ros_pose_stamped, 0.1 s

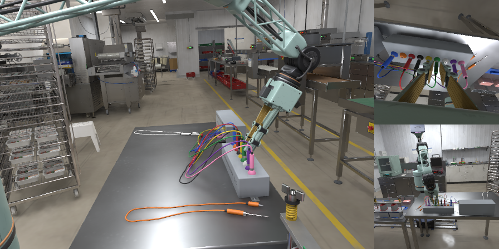R 357 -808 132, -1 50 -86, -100 -1 1, 22. Base. Camera -520 -578 473, 96 -1 -27, -3 -100 -6
pose: {position: {x: 0.3571, y: -0.8081, z: 0.1321}, orientation: {x: -0.684, y: 0.681, z: 0.187, w: 0.182}}
gripper: {position: 0.0225}
base: {forward: 0.0000, left: 0.0000, turn_left: 0.000}

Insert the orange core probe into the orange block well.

pose: {position: {x: 0.3521, y: -0.8082, z: 0.1651}, orientation: {x: -0.680, y: 0.691, z: 0.169, w: 0.178}}
